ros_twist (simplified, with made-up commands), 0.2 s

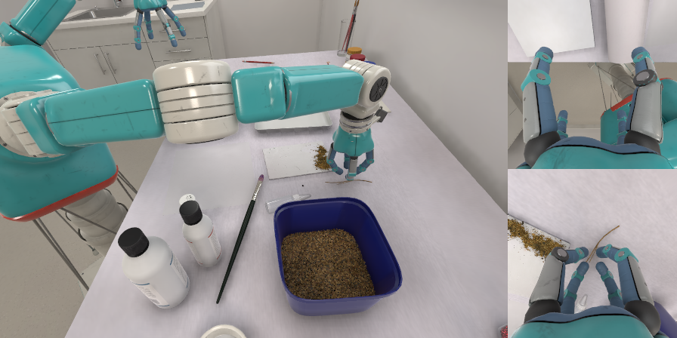R 509 -632 38, 7 -4 -100, -80 -60 -3, 20, tips 0 -17 123, 17 0 123, 0 17 123, -17 0 123. L 418 -36 262, 0 0 -100, 0 -100 0, 126, tips 0 73 123, 73 0 123, 0 -73 123, -73 0 123. Camera 88 -803 444, 46 57 -68, 72 -69 -8

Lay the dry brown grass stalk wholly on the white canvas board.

right_twist: {linear: {x: 0.016, y: -0.019, z: 0.003}, angular: {x: 0.10, y: 0.14, z: 0.43}}
right_gripper: {position: 0.020}
right_thumb: {thumb_x: 0.000, thumb_y: 0.000, thumb_z: 0.000}
right_index: {index_x: 0.000, index_y: 0.000, index_z: 0.000}
right_middle: {middle_x: 0.000, middle_y: 0.000, middle_z: 0.000}
right_ring: {ring_x: 0.000, ring_y: 0.000, ring_z: 0.000}
left_twist: {linear: {x: 0.000, y: 0.000, z: 0.000}, angular: {x: 0.00, y: 0.00, z: 0.00}}
left_gripper: {position: 0.126}
left_thumb: {thumb_x: 0.000, thumb_y: 0.000, thumb_z: 0.000}
left_index: {index_x: 0.000, index_y: 0.000, index_z: 0.000}
left_middle: {middle_x: 0.000, middle_y: 0.000, middle_z: 0.000}
left_ring: {ring_x: 0.000, ring_y: 0.000, ring_z: 0.000}
